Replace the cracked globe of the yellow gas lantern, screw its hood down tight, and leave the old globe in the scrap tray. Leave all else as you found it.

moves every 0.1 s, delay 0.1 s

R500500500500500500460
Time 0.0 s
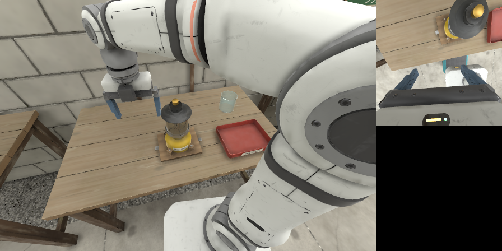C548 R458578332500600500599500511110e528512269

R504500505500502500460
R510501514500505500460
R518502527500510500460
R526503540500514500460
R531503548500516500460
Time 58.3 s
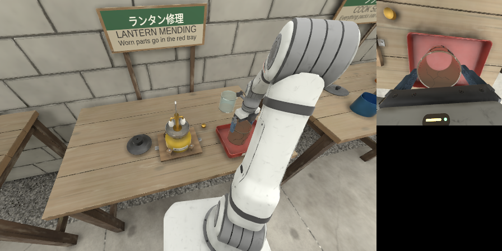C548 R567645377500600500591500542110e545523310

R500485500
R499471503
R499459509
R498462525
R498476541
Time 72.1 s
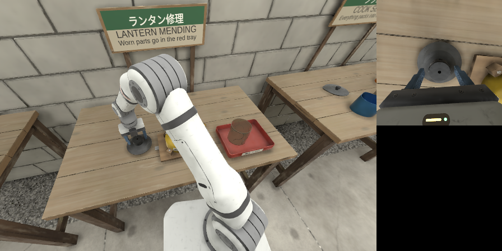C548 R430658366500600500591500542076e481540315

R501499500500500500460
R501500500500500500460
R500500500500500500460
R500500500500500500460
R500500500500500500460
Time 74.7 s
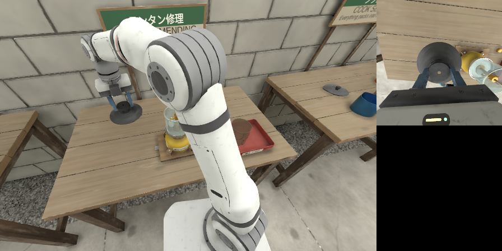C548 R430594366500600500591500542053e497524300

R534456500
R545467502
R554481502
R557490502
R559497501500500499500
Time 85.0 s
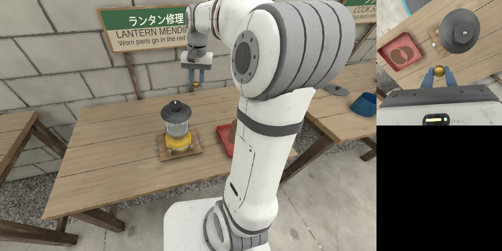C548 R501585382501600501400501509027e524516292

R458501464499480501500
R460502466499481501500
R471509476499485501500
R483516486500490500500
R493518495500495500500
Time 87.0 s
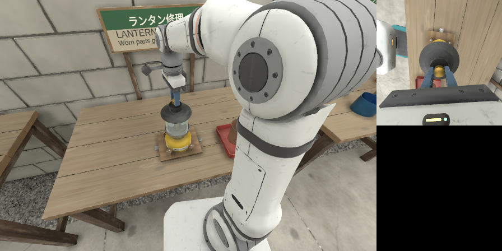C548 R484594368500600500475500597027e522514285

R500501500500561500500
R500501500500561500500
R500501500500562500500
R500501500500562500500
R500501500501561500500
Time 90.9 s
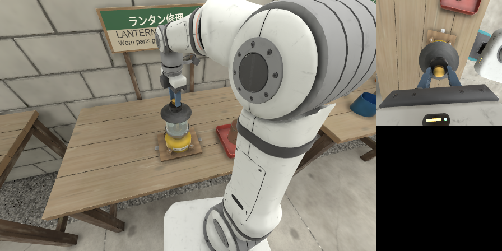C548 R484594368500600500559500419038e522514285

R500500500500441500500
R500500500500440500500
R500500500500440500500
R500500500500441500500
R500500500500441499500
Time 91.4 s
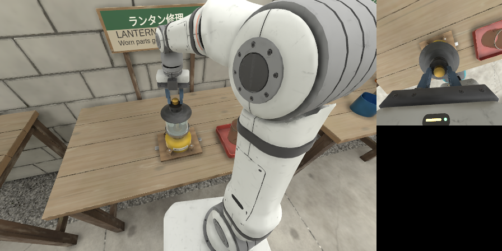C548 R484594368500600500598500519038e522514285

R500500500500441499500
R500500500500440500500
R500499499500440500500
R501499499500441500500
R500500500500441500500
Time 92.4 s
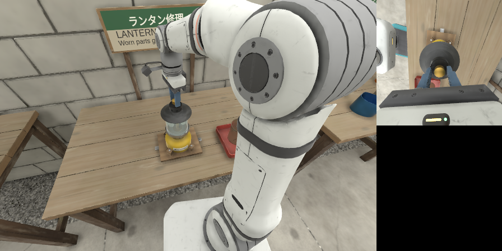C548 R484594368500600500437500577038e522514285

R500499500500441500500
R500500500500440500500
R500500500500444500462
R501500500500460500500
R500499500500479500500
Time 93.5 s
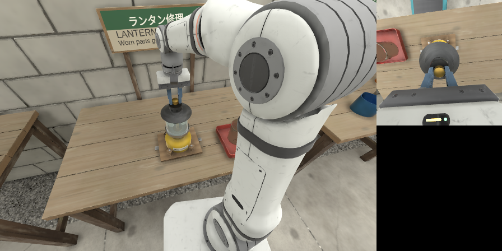C548 R484594368500600500402500478027e522514285

R500500500500547500500
R500500500500559500500
R500500500500560500500
R500500500500560500500
R500500500500560500500
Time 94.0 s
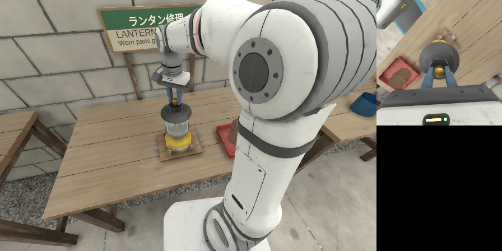C548 R484594368500600500412500548027e522514285

R501500500500560500500
R501500500500561500500
R501500500500561500500
R501500500500560500500
R501500499500560500500
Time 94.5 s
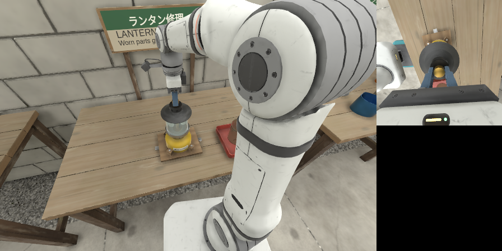C548 R484594368500600500497500600027e522514285

R501500499501560500500
R501500499501561500500
R501500499500561500500
R501500499500560500500
R501500499500560500500
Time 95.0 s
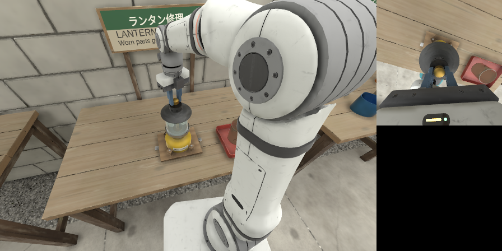C548 R484594368500600500585500553027e522514285

R500500499500560500500
R500500499500561500500
R500500499500560500500
R500500499500560500500
R500500499500560500500
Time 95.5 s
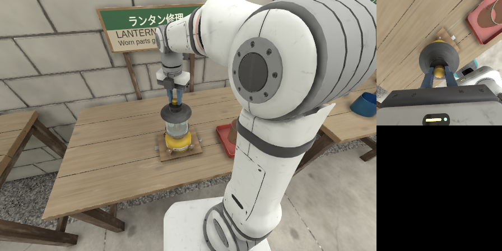C548 R484594368500600500588500453027e522514285

R500500499500561500500
R500500499500561500500
R500500499500560500500
R500500499500560500500
R500500499500560500500
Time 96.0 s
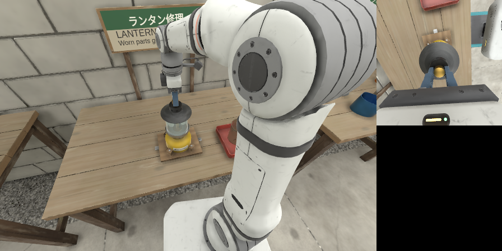C548 R484594368500600500504500400027e522514285

R500500500501560500500
R500500500501557500500
R500500500500538500500
hold
hold
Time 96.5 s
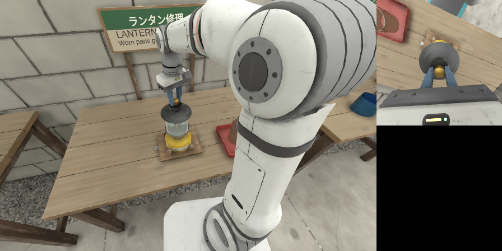C548 R484594368500600500422500438027e522514285

hold
R500500500500499500511
R500500500500494500500
R500500500500475500500
R500500500500455500500
R500500500500443500500
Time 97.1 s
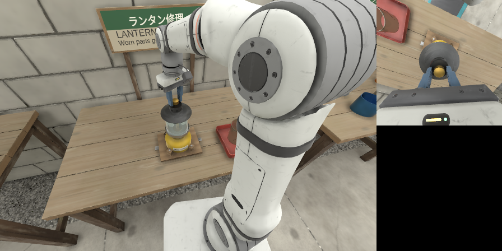C548 R484595368500600500435500424038e522514285

R500500500500441500500
R500500500500441500500
R500499500500441500500
R500499500500440500500
R500500500500440500500
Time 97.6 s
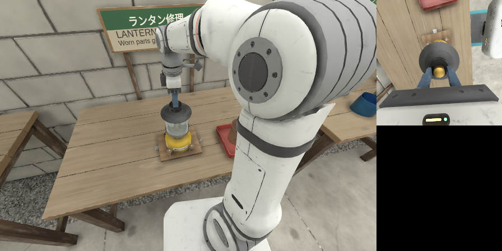C548 R484595368500600500521500402038e522514285

R500500500500441500500
R500500500500441500500
R500500500500441500500
R500500499500440500500
R500500499500440499500
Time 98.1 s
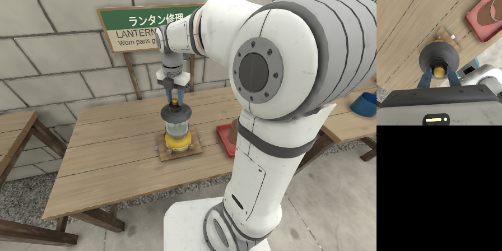C548 R484595368500600500598500478038e522514285

R500499500500441499500
R500500500500441500500
R500500500499441500500
R500500500500440500500
R500500500500440500500
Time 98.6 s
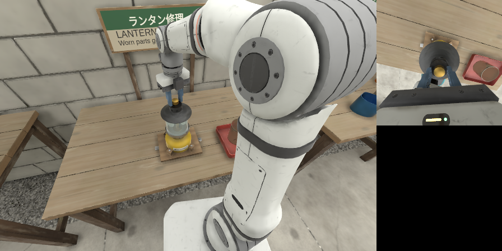C548 R484595368500600500576500565038e522514285

R500500500500441500500
R501499500500441499500
R500500500500441499500
R500500500500440500500
R500500500500440500500
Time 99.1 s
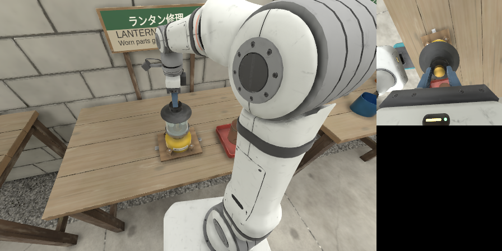C548 R484594368500600500484500599038e522514285

R500500500500441500500
R500500500500441500500
R500500500500441500500
R500499500500440500500
R500499499500444500462
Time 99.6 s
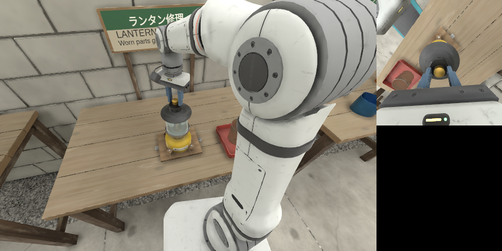C548 R484595368500600500404500527038e522514285

R500500500500460500500
R500500500500479500500
R500500500500492500500
hold
hold
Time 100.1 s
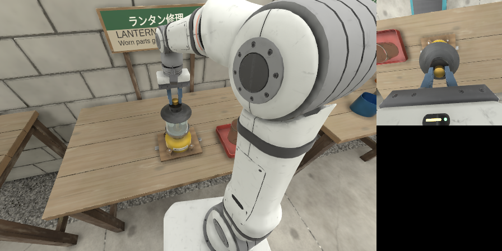C548 R484594368500600500402500478027e522514285

hold
hold
R500500500500524500500
R500500500500547500500
R500500500500559500500
R500500500500560500500
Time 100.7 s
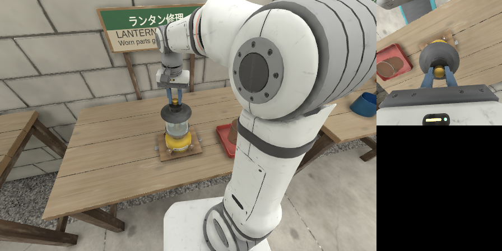C548 R484594368500600500402500518027e522514285

R500500500500560500500
R501500500500560500500
R501500500500560500500
R501500500500561500500
R501500500500561500500
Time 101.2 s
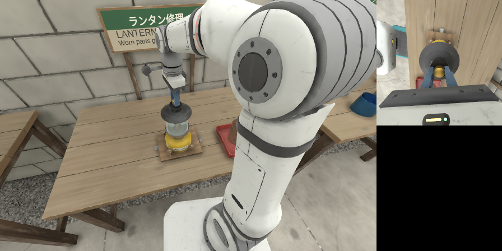C548 R484595368500600500476500597027e522514285

R501500500500560500500
R501500499501560500500
R501500499501560500500
R501500499500561500500
R501500499500561500500
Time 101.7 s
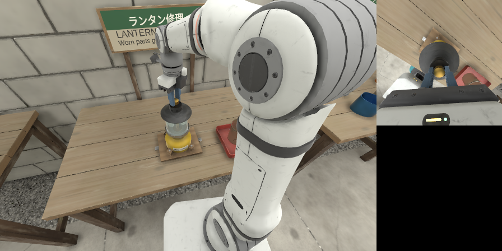C548 R484595368500600500564500577027e522514285

R501500499500560500500
R501500499500560500500
R500500499500560500500
R500500499500560500500
R500500499500560500500
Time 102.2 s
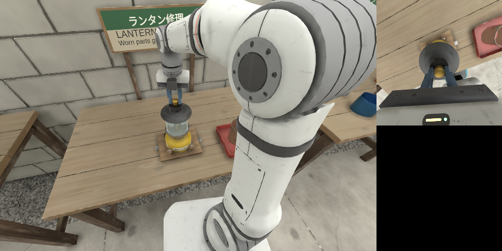C548 R484595368500600500599500483027e522514285

R500500499500561500500
R500500499500561500500
R500500499500560500500
R500500499501560500500
R499500499501560500500
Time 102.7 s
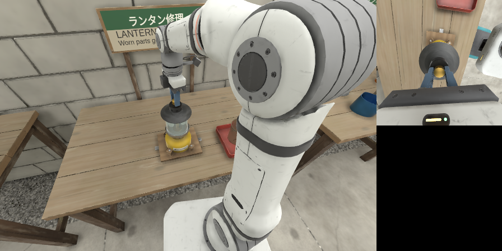C548 R484595368500600500535500406027e522514285

R499500499500561500500
R499500499500561500500
R499500500501560500500
R499500500501556500500
R499500500501537500500
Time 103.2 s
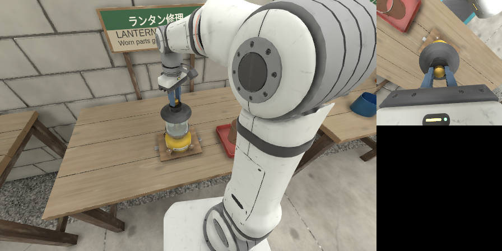C548 R484595368500600500430500429027e522514285

R500500500500516500500
hold
hold
R500500500500499500511
R500500500500494500500
R500500500500475500500
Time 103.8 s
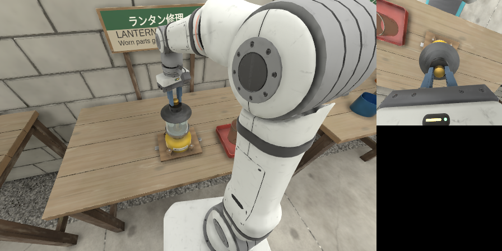C548 R484595368500600500420500439027e522514285

R500500500500455500500
R500500500500443500500
R500500500500441500500
R500500500500441500500
R500500500500441500500
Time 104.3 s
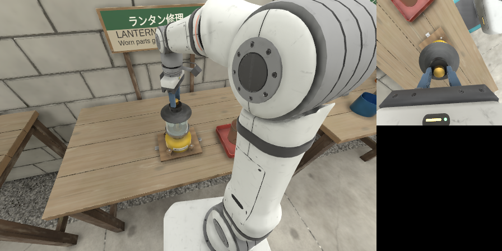C548 R484595368500600500481500402038e522514285

R500499500500440500500
R500499500500440500500
R500500500500440500500
R500500500499441500500
R500500500499441500500
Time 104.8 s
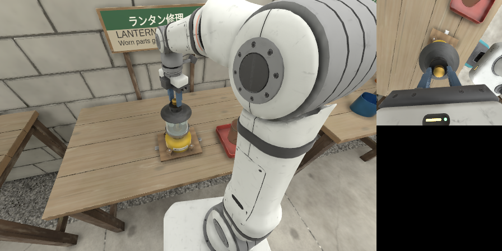C548 R484595368500600500581500441038e522514285

R500500500500441500500
R500500500500440500500
R500499500500440500500
R500500500500441500500
R500500500500441500500
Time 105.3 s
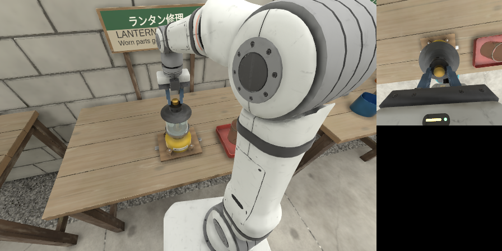C548 R484595368500600500592500539038e522514285

R500500499500441499500
R500500500500440499500
R500500500500440500500
R500499500500441500500
R500500500500441500500
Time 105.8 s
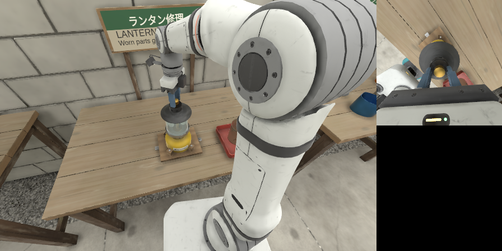C548 R484595368500600500514500599038e522514285

R500500500500441500500
R500500500500440500500
R500500500500440500500
R500500500500441500500
R500500500500441500500
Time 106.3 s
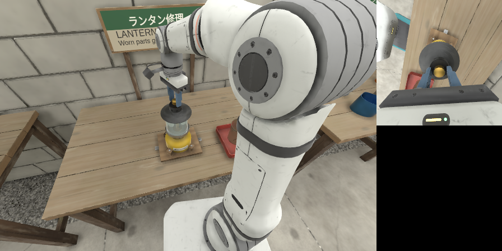C548 R484595368500600500422500563038e522514285

R500499500500441500500
R500499499500444500462
R500500500500460500500
R500500500500478500500
hold
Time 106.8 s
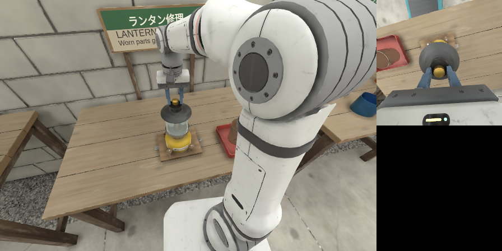C548 R484595368500600500401500485038e522514285

R501500500500498500500
hold
R500500500
hold
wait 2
R500500500500523500500
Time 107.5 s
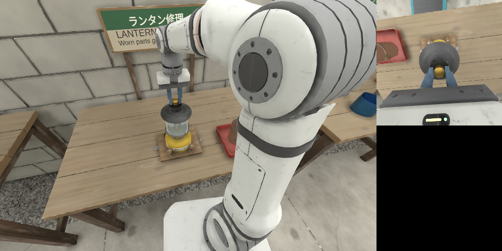C548 R484595368500600500402500478027e522514285

R500500500500547500500
R500500500500560500500
R500500500500560500500
R500500500500560500500
R500500500500560500500
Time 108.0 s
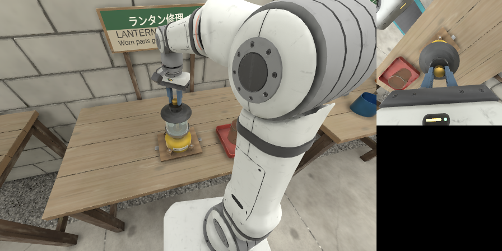C548 R484595368500600500418500557027e522514285

R500500500500560500500
R500500500500560500500
R500500500500560500500
R500500499500561500500
R500500499500561500500
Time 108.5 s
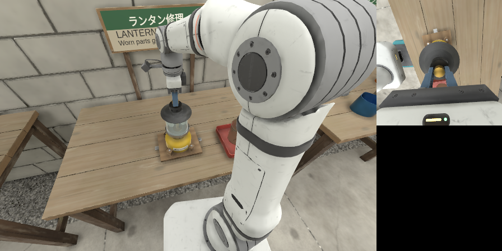C548 R484595368500600500497500600027e522514285

R500500499500560500500
R500500499500560500500
R500500499500560500500
R500500499500560500500
R500500499500560500500
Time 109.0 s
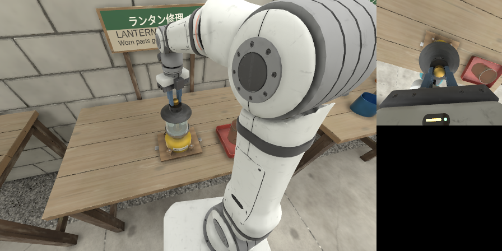C548 R484595368500600500585500553027e522514285

R500500499500561500500
R500500499500561500500
R500500499500560500500
R500500499500560500500
R500500499500560500500
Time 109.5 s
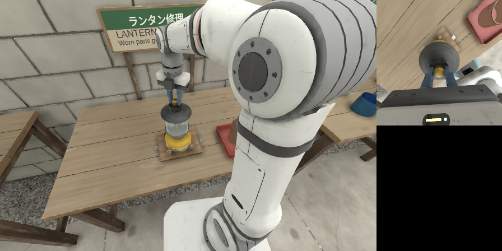C548 R484595368500600500588500453027e522514285

R500500499500561500500
R500500499500561500500
R500500499500560500500
R500500499500560500500
R500500499500560500500
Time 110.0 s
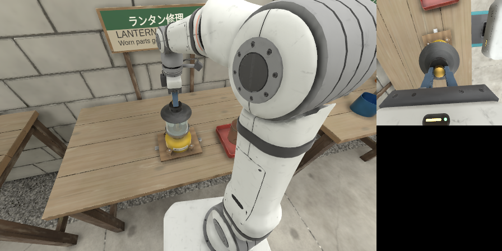C548 R484595368500600500494500400027e522514285

R500500499500560500500
R500500499500557500500
R500500500500537500500
R500500500500516500500
hold
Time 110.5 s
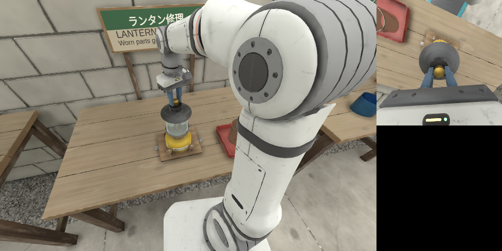C548 R484595368500600500421500439027e522514285

hold
R500500500500498500511
R500500500500494500500
R500500500500475500500
R500500500500456500500
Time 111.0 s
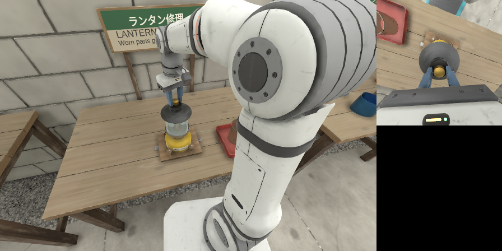C548 R484595368500600500424500435038e522514285

R500500500500444500500
R500500500500442500500
R500500499500441500500
R500499499500441500500
R500499500500441500500
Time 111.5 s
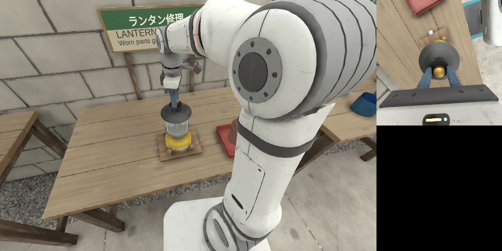C548 R484595368500600500510500401038e522514285

R500500500500441500500
R500500500500441499500
R500500500500441499500
R500499500500441500500
R500500500499441500500
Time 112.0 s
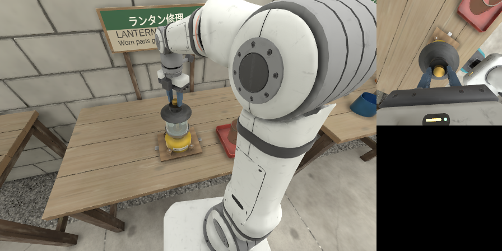C548 R484595368500600500585500448038e522514285

R500500500500442500500
R500500500500442500500
R501500500500441500500
R501500500500444500462
R500500500500460500500
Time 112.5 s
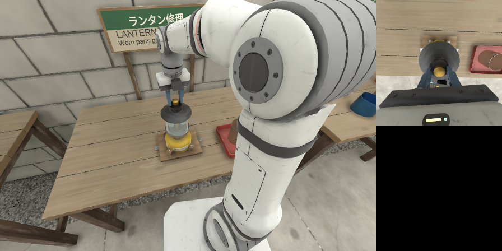C548 R484595368500600500584500554038e522514285

R500500500500479499500
R500499500
R500499500500498500500
hold
hold
